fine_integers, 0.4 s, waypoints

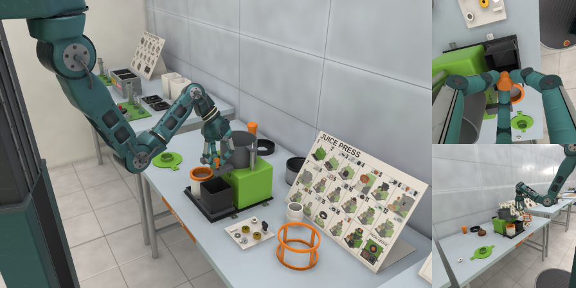R 453 163 233, 1 0 -100, -92 40 -1, 17, tips 0 -16 151, 15 9 151, -15 9 151. Base. Camera 269 -895 860, 15 87 -46, 98 -18 -2
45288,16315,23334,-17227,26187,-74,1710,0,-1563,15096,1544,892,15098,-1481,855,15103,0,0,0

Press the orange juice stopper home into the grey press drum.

43182,26167,23444,-14198,27990,-48,191,0,437,13996,-1156,-508,13298,1219,-545,13303,0,0,2
